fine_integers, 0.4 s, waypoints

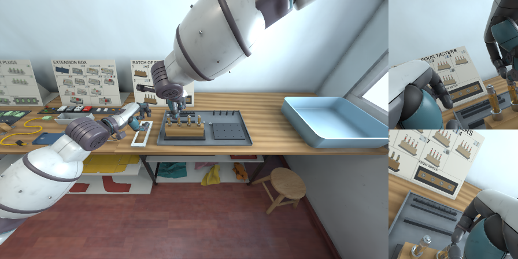R 718 75 155, 1 2 -100, 97 -26 0, 0, tips 24 43 133, 27 70 136, 9 55 79. L 702 218 134, 45 -39 -80, -85 7 -51, 10, tips 24 -36 133, 26 -80 135, 9 -54 93. Base. Head 0 45. Camera 231 1 544, 71 0 -71, 0 -100 0
71836,7547,15508,-24827,-19087,-231,0,2382,4272,13348,2702,7046,13582,875,5500,7873,70233,21800,13445,-18482,22215,-9474,1044,2407,-3648,13311,2591,-8020,13513,894,-5442,9284,0,0,0,2,7855

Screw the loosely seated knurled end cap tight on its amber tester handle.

71636,7547,15308,-30527,-7709,-92,0,2539,5029,12963,2820,6457,13198,877,5505,7868,70293,21722,13491,-18482,22226,-9469,978,2410,-3620,13343,2555,-8015,13503,895,-5445,9296,33,14,3,-2,7856
